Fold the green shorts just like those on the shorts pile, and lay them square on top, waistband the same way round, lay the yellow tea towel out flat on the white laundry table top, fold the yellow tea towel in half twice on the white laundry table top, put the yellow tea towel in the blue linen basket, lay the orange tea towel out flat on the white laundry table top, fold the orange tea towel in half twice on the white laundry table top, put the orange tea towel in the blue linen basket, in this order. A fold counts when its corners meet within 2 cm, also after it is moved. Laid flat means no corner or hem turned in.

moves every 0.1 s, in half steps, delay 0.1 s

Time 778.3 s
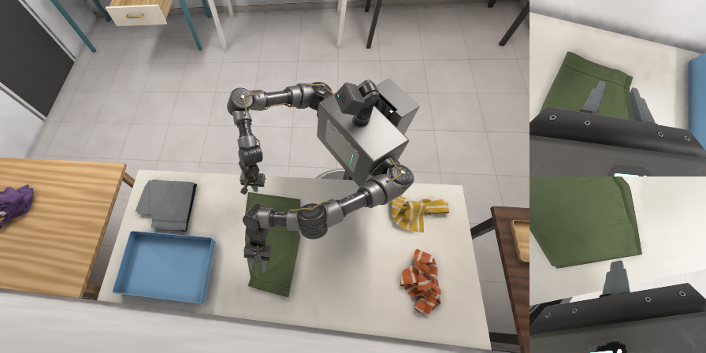C564 R449834391499600492401500514000e444745455 L452838296491579439401499514044e513762328

R500452500e500454502 L500450500e500452500
R500454502e500456500 L502454500e500454500
R500456500e500456500 L500456500e500456500
R500456500e500456500 L500456500e500456500
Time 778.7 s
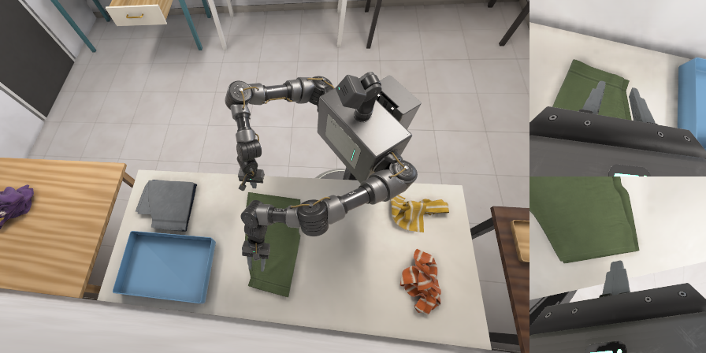C564 R449824391499600492401500514000e444735455 L452828296491579439401499514044e513752328

R502456500e500456500 L500456500e500456500
R500456500e500456500 L500456500e500456500
R500456500e500456500 L500456500e500456500
R500456500e500456500 L500456502e500456500
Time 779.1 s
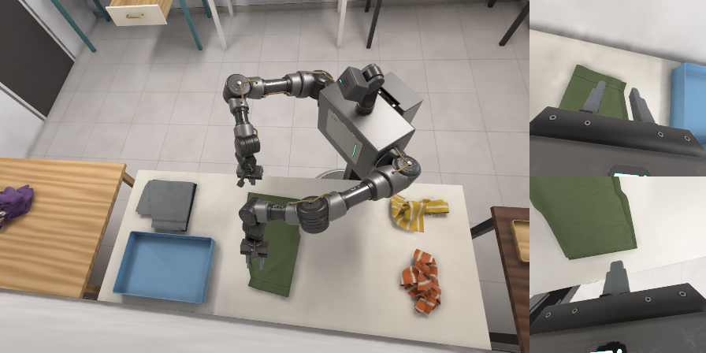C564 R449815391499600492401500514000e444726455 L452819296491579439401499514044e513743328

R500456500e500456500 L500456500e500456500
R500456500e500456500 L500456500e500456500
R500456500e500456500 L500456500e500456500
R502456500e500456500 L502456500e500456500
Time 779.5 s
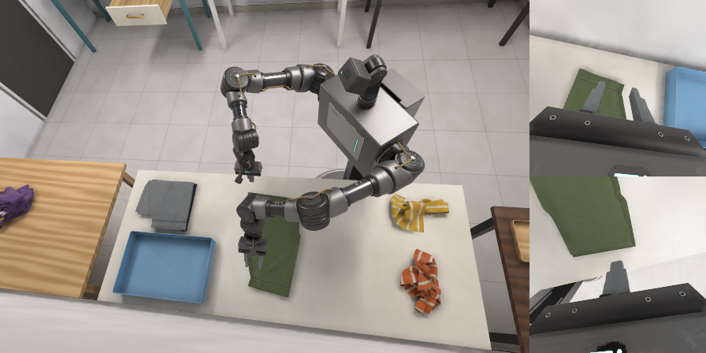C564 R449805391499600492401500514000e444717455 L452809296491579439401499514044e513733329

R502458502e500458500 L502458500e500458500
R500458500e500458500 L500458500e500458500
R500464500e498462500 L500464500e500462500
R500476500e498470498 L500474500e498470500
